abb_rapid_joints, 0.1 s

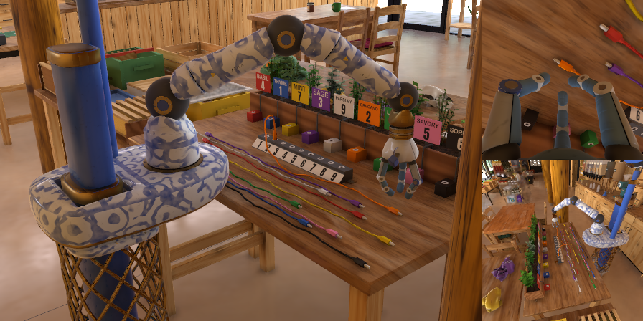R joints 41 57 3 69 -4 53 -126, 515 -380 881, 0 -3 -100, 2 100 -3, 30, tips 0 -31 146, 17 10 147, -17 10 147. Torso joints 576. Base. Camera -537 -1203 1505, 52 77 -38, 82 -57 -4
MoveAbsJ [40.8,56.9,2.6,68.6,-4.3,53.3,-125.8], vmax, fine, tool0;
g_MoveTo 30.0;
Set_thumb [0.0,-30.5,146.4];
Set_index [16.6,9.6,146.7];
Set_middle [-16.7,9.5,146.6];
Set_torso [576.0];
Set_base [0.0,0.0,0.0];

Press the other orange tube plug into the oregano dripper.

MoveAbsJ [40.3,57.4,0.7,71.4,-2.5,49.9,-127.1], vmax, fine, tool0;
g_MoveTo 29.7;
Set_thumb [0.0,-30.6,146.4];
Set_index [16.3,9.6,146.8];
Set_middle [-16.8,9.9,146.6];
Set_torso [577.6];
Set_base [-0.1,-0.2,0.0];
